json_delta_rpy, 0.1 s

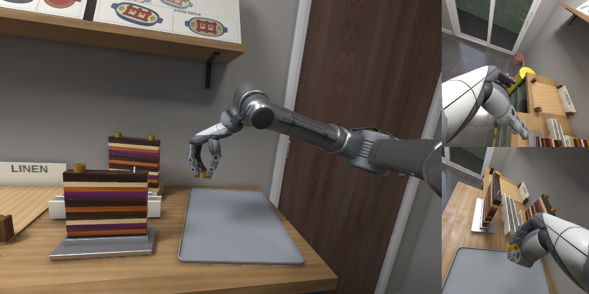R 604 -288 189, -1 0 -100, 92 40 -1, 15, tips 16 34 134, 25 64 135, 7 67 136, -11 60 131. L 575 228 371, 64 -49 -59, -36 -87 33, 104, tips 9 10 133, 25 -112 135, 7 -113 135, -11 -113 131. Base. Camera 195 89 386, 66 -72 -21, -72 -69 9

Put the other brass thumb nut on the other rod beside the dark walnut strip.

{"right": {"position": {"x": 6.0, "y": 15.7, "z": 11.0}, "rotation": {"roll": 0.0, "pitch": -0.1, "yaw": -4.2}, "grip": 0.01}}
